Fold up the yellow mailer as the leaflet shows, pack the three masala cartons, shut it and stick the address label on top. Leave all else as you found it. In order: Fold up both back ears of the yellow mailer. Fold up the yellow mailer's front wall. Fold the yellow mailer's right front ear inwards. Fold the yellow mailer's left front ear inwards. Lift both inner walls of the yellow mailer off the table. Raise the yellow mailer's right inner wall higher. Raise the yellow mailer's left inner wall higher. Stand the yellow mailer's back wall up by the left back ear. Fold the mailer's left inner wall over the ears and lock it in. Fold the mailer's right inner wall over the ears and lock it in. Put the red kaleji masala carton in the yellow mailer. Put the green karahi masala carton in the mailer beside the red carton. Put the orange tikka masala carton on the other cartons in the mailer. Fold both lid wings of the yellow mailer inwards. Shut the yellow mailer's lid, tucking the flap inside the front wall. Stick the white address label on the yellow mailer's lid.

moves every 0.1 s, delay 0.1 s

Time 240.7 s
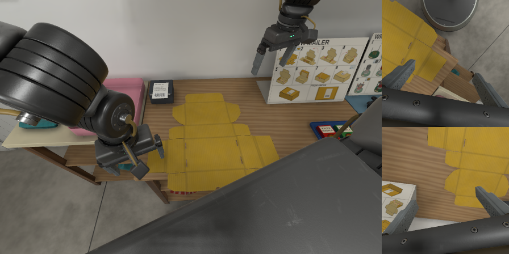C555 R568581370500600500409500460110e607493323 L467602292500600500409500459110e410512294 E476555

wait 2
R502500500
R505499499500500501500
R508499498501501501500
R511499498501501502500
R514499497501502503500e515503489
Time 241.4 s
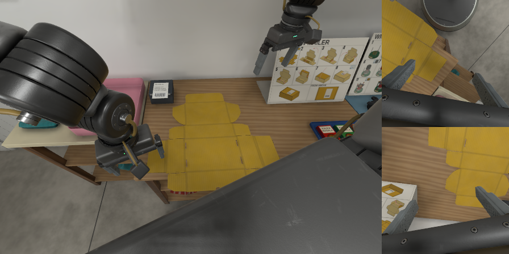C555 R572581369498600501408498460110e611494321 L467602292500600500409500459110e410512294 E476555

R517500497501502503500e517503486
R519501495502502503500e520506485
R520502494502501504500e524509483
R520504493502501505500e526512482
R519507492501501506500e527516482
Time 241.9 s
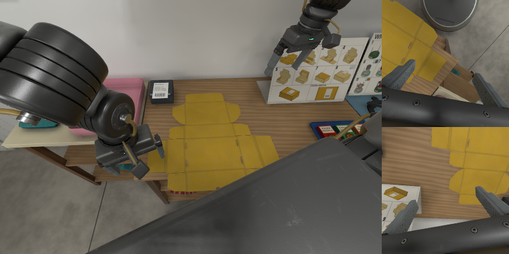C555 R581582367491600504407493463110e622498313 L468602292500600500409500459110e410512294 E476555

R517510491501500507500e527519482
R515512490501500508500e528523482
R512515489501499509500e528527483
R507518489501498509500e526531485
R501521489501496510500e524534487
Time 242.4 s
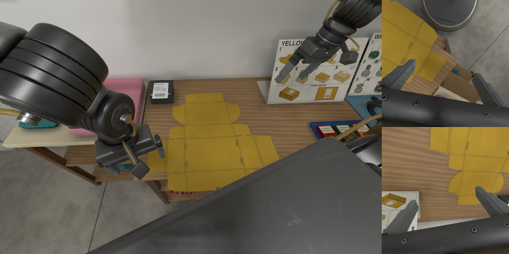C555 R588589362476597506410480461110e636511304 L467602292500600500409500459110e409513294 E476555

R494523489501494511500e522538490
R488523490502493511500e519540493
R481524491502491511500e515543499
R473524491502489511500e511545504
R466522492502487511500e505545511
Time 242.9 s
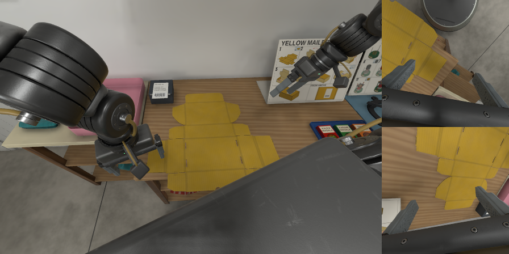C555 R580601357457590504422465449110e645532302 L467602292500600500409500459110e409512294 E476555

R459520493503486511500e501544515
R454516493504484511500e497541519
R450513492505482511500
R448508492506480510500e487534526
R446504491507479508500e482530531
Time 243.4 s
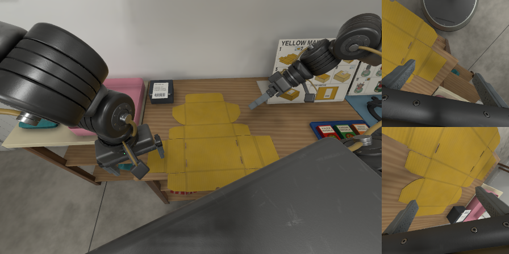C555 R557609353441580494448457426110e642553313 L467602292500600500409500459110e410513294 E476555

R445500490508478507500e477523535
R447498489509478506500e475514535
R450496487509478504500e472506535
R454494486510478502500e469500536
R460494487510480500500e468493535
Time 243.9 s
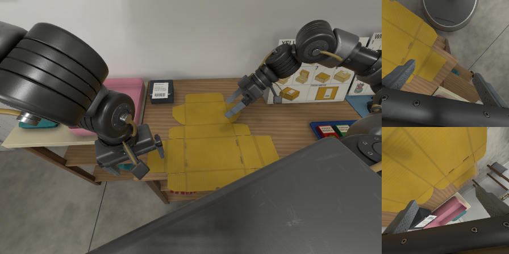C555 R529607346439577482489469406110e628559331 L467602292500600500409500459110e410512294 E476555

R465495488510481498500e467488532
R471495490510482496500e466483531
R476495491511483494500e465479528
R481496493511485492500e465473525
R487496496511487491500e467470520
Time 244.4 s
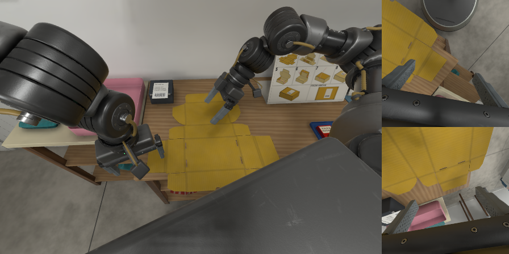C555 R516605342452585480514485402110e611550346 L467602292500600500409500459110e410512294 E476555

R492496500511489490500e469467516
R495495502512490490500e469466512
R499495504512491490500e474468509
R501494505511492491500e476469505
R502494507511494491500e478469503
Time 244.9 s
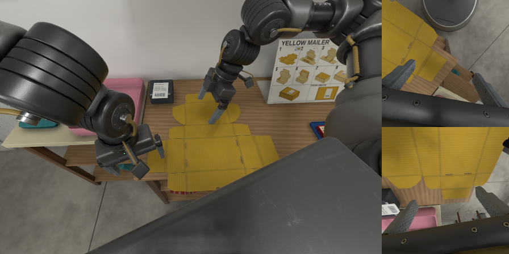C555 R514603343469595491530501405110e596534351 L468602292500600500409500459110e410513294 E476555

R504494508510495491500e480471501
R504493508509495492500e482473499
R504493507508496493500e485476498
R505494507507497494500e487480497
R505494506506498495500e490484497
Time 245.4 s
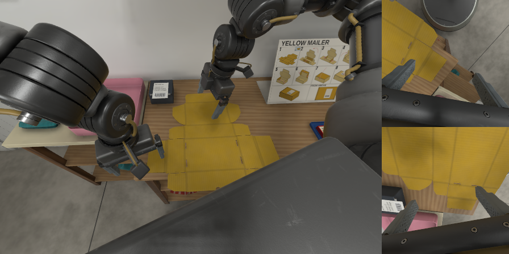C555 R516600347482598504538511408110e588521351 L468602292500600500409500459110e410512294 E476555

R504495505505498496500e493488498
R502497503e494491498
R501499501502500499500e497495499
R500499500501500499500
R500499500
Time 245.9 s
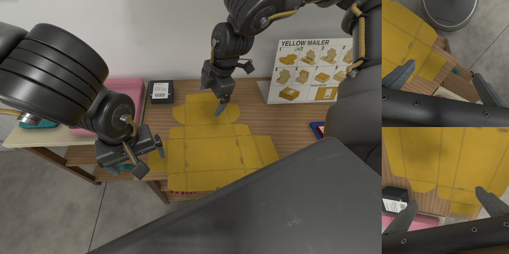C555 R517599348486599509540514409110e585517350 L467602292500600500409500459110e410513294 E476555

hold
hold
R500500500500494499460e500495498 L496500500500493500460e496493495
R500500499500486498460e498490496 L490499501500485500460e492488491
R500500498500474496460 L481498501499472499460e480491487
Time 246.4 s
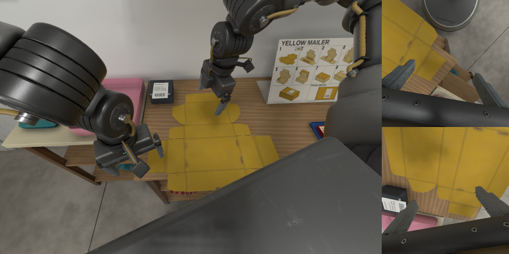C555 R517598348487599508548513414109e585514349 L466602292500600500413500451109e408510292 E476555

R500500498501466494500 L473498502499460498500e469498485
R499500499501467494460 L468499504499452498460e463502483
R499500500501474496470 L466499505499449498470e462505481
R500500500501481497500 L466498504499448498500e462504478
R501500500502484497500 L467497503499448498500e463503475
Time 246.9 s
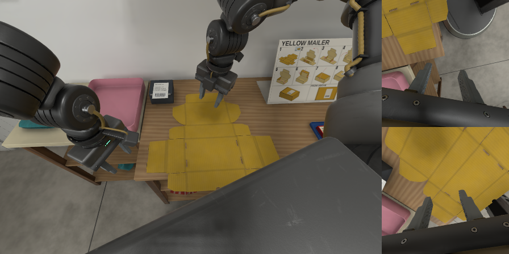C555 R518599348492600504585509447050e582513349 L450601294504600500477501403050e391511283 E476555

R501499500502479497500 L467497504500448498500e467503475
R500500500503473496500 L466498505500447498500e468505475
R500500500503476497500 L466498505501448498500e471503474
R500500500502482498500 L465498505501448498500e474502473
R500500500502483498500 L466498505502448499500e477501475
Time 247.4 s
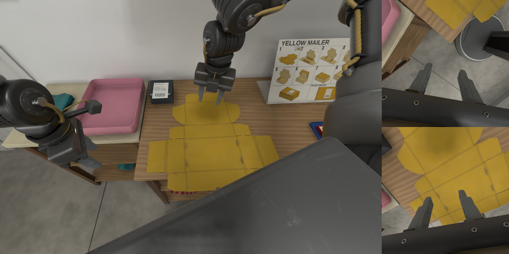C555 R518598348495600506598506483050e579511350 L433600297506600505564500423050e375512269 E476555

R500500500503479498500 L465498505502448499500e480502476
R500500500505470498500 L465498504502448499500e484498477
R500499500506465497500 L465498505503448500500e491490479
R499499500505470498500 L466497505503450500500e495490482
R500500501503480499500 L469497504502454500500e495495486
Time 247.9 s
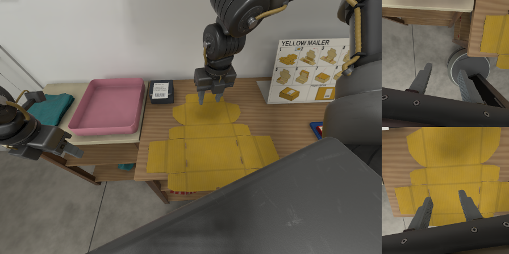C555 R518598348495599512595501532050e578510349 L415599299500599512600500504050e368511258 E476555

R500500501501489500500 L476498503501464500500
L484499502501477501500
L492500501501489501500
hold
hold
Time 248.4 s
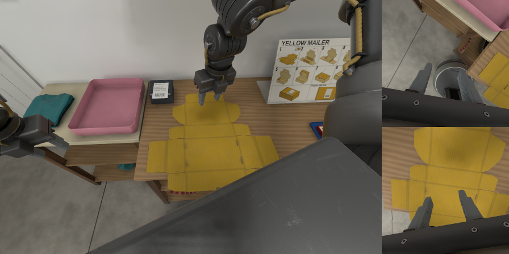C555 R517598349494599512591500541050e578511349 L408599300494599513591500541050e366511255 E476555

hold
hold
B500500503
B500500514
B500500529
R498500499 L498500498 B500500543
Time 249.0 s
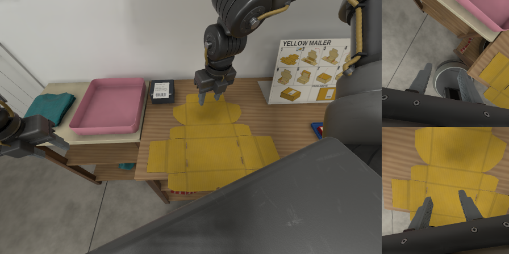C555 R517599349494599512591501541050e576511350 L408598300494599513592500540050e365510253 E476555

B500500554
B500500562
R499499500 L499500499500499500500 B500500569
B500500572
B500500571
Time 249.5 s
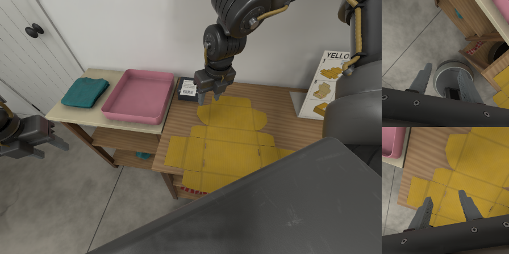C555 R517599349494599512591501541050e574511351 L407599299494599513591500541050e365511251 E476555

B500500566
B500500561
B500500550
L502499501 B500500539
B500500524
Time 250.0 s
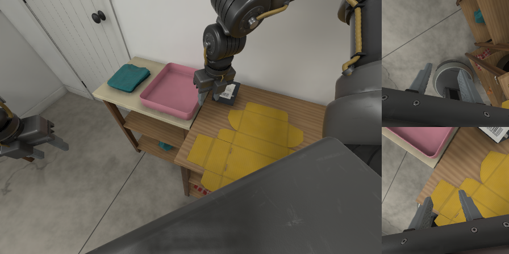C555 R517598349494599512591500541050e577511350 L407599300494599513591500541050e366511254 E476555

R502500500 B499500510
R503501500 L502500501 B492500502
B479500499
R502499497501500500500 L502498498500501500500 B464500499
B452500499
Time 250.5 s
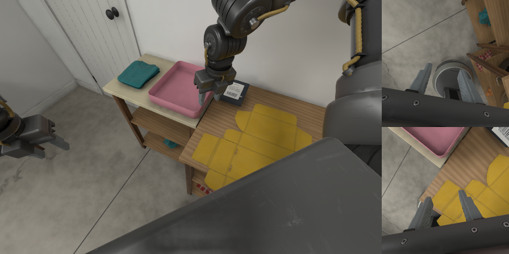C555 R518599348494599512591500541050e580511345 L408599299494599512591500541050e368510251 E476555

B445500500
B443500500
B446500500
B453500500
B464500500
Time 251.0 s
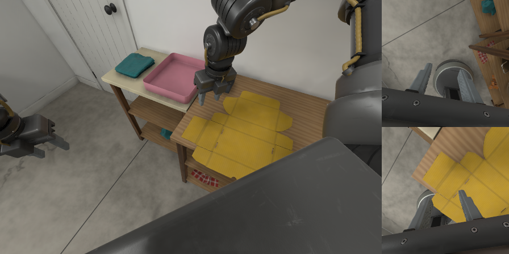C555 R517598349494599513591500541050e579511348 L408598300494599513592500540050e367511254 E476555

L499501501 B479500500
B493500498
B500500492
B501500483
B500500472
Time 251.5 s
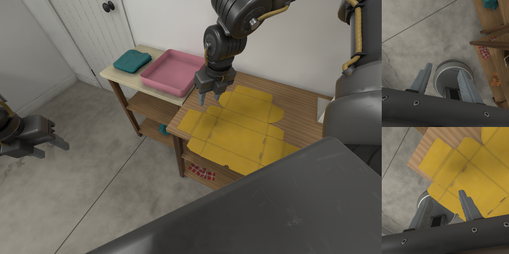C555 R518599348494599513591500541050e580511348 L408599300495599513592500540050e367510256 E476555

L503498498 B500500461
R503498498 B500500452
B500500445
L500501502 B500500437
R501501500 B500500431
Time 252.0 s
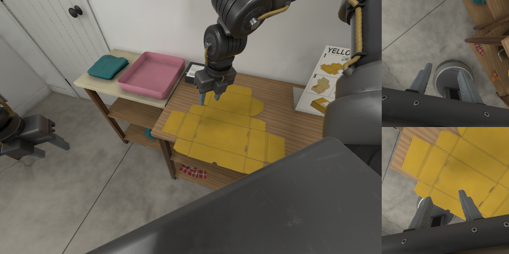C555 R518598349494599513591500541050e579511349 L408599300495599513592500540050e367510255 E476555

R502500499 L501499500 B500500427
B500500424
B500500422
B500500422
B500500423
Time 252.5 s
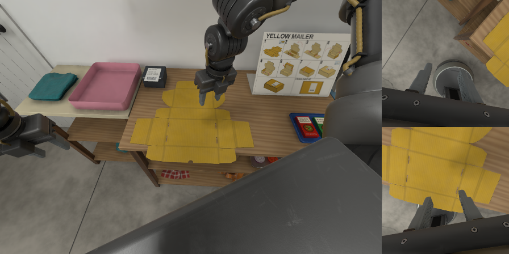C555 R518599349494599513591500541050e582511347 L408598300495599513592500540050e367510260 E476555

B500500424
B500500429
B500500435
B500500439
B500500447
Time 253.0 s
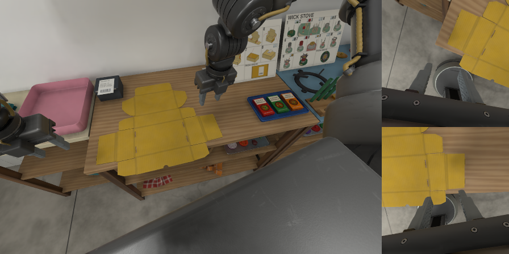C555 R518599348494599513591500541050e581511348 L408598300494599513592500540050e367510259 E476555

B500500457
B500500467
L499500499 B500500476
R498499499 B500500486
R497500500 L499500498
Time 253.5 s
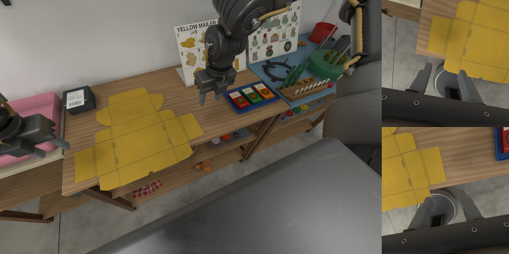C555 R518599348494599513591500541050e579511349 L408598300494599513592500540050e366510256 E476555

R498500500
L499500499
hold
hold
hold
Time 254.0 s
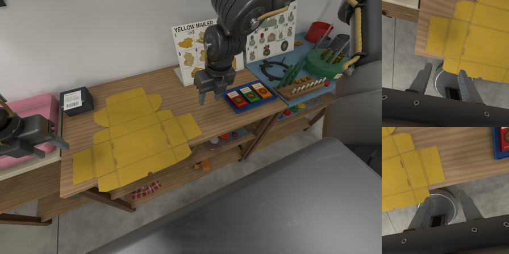C555 R517599349494599513591500541050e578511349 L408598300495599513592500540050e366511255 E476555

R500504500e500504500 L500504500e500504500
R500511500e500511500 L500511500e500511500
R500517500e500518500 L500518500e500518500
R500518500e500519500 L500518500e500518499
R500513500e500514500 L500513500e500514499
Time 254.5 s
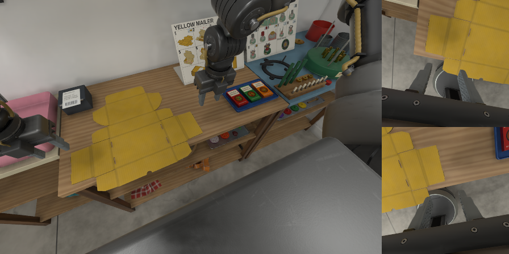C555 R517599349494599513591500541050e578512350 L408599300495599513592500540050e366512255 E476555

Re500506500
hold
hold
R500501500
hold
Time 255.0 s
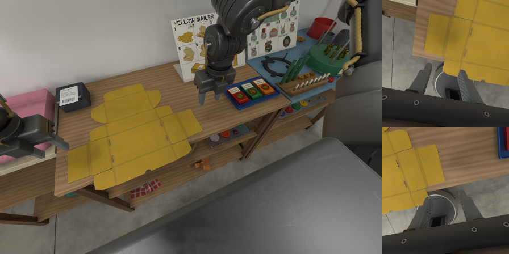C555 R517598349494599513591500541050e578511350 L408598300495599513592500540050e366511255 E476555

E501500
E513500
E537500
E558500
E561500
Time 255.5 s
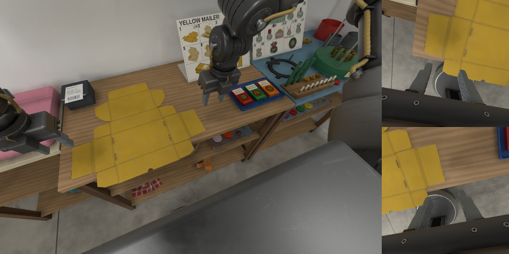C555 R527599347495599513595500532050e588511343 L414599308496599513595500532050e368511267 E481555

E543500
hold
hold
hold
hold
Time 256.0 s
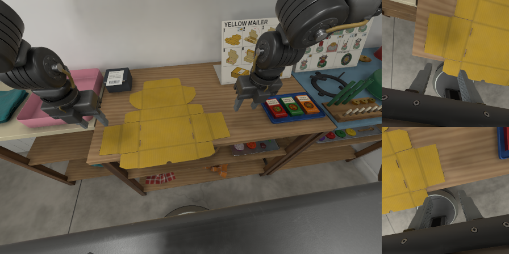C555 R547599340498599514599500514050e606511325 L429599323498599514599500514050e377511291 E492555

hold
hold
R495503506499500500500 L500503507
R488507515 L500507516499500499500
R477514530497499501500 L499514532497500498500
R469519541496499502500 L499520545496499497500
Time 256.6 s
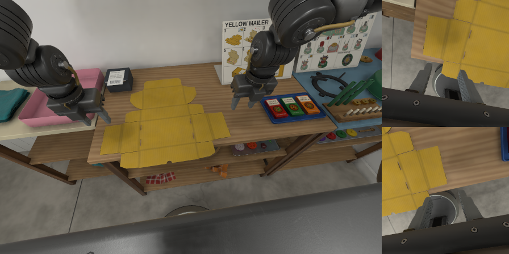C555 R543601347497599512599501515050e601514329 L428601330499599512599499514050e377514295 E492555

R464523548495499502500e459519523 L499524553496499497500
R462524551495499501500e453518522 L499525557496499497500
R460523551496499502500e448519520 L499525558496499497500
R461524550496499502500 L499525556496499497500
R465528546496499502500 L499531548497500498500
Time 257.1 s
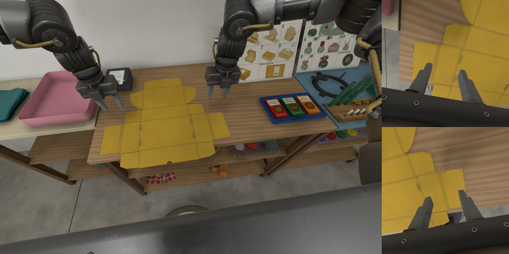C555 R524613371495600502599505516050e577524339 L428614357505600503599495516050e389525308 E492555

R470534539497500501500 L500537539498500498500
R481542525499500501500 L500543523e518528516
R490546512 L500543510
R497539503 L500535502
R500528500 L501524500
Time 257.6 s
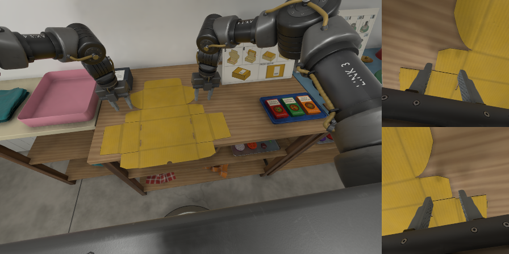C555 R515633382493600498598507516050e561540343 L428634368507600501598493516050e398539316 E492555

R501514500 L501512499
R500505500500500500500
hold
L500500500
hold
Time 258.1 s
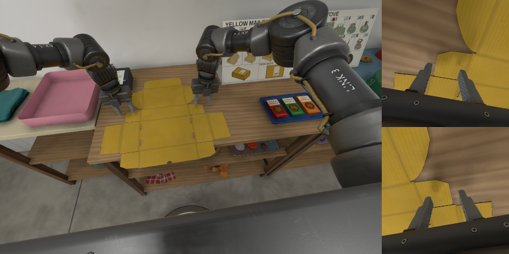C555 R515637382493600499598507516050e561543344 L428637368507600501598493516050e398541317 E492555

L500500500
R499503499 L500502499
R498507498 L500507498
R497512496 L500513497
R496516496 L499517497
R497517496 L499517498
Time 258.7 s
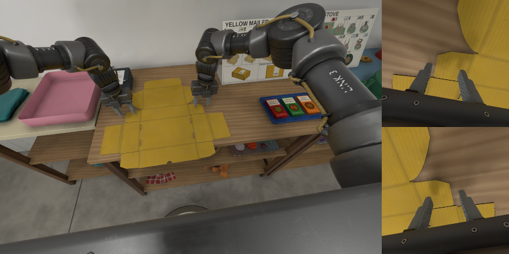C555 R514641381493600499598507516050e560546344 L428641367507600501598493516050e398544317 E492555

R499515498 L500514498
R500510499 L500509499
hold
R500505500 L500505500
hold
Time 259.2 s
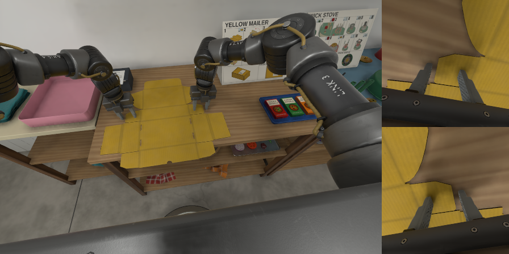C555 R513645381494600499598506516050e559548344 L428645367506600502599494516050e398547318 E492555

hold
R496503499 L504503500
R492501499 L508501501
R489501498 L511501501
R490501498 L509501502
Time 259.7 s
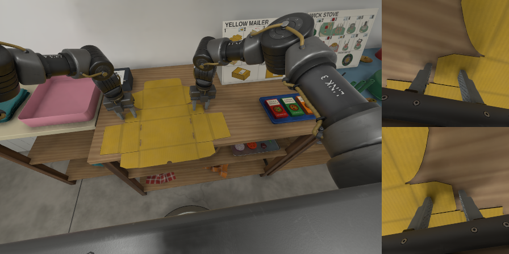C555 R512645381495600499599505516051e557548344 L429645367506600501599494516050e400547318 E492555

L505501501
L504500501
R496499499 L504499501
R495497499 L504497501
R495494499 L504494501
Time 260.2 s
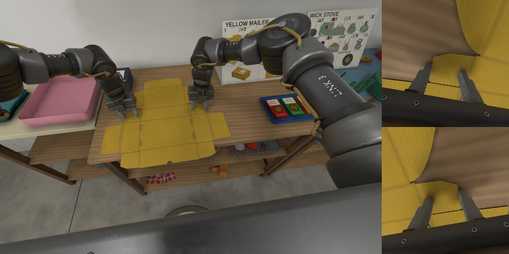C555 R511644380495600499599505516051e556548344 L430645367505600501598495516051e400546318 E492555

R495492499 L505492501
R497492501500500502500 L507492503
R500494503 L510494506500501498500
R503495507 L513495510
R506496511 L516495514
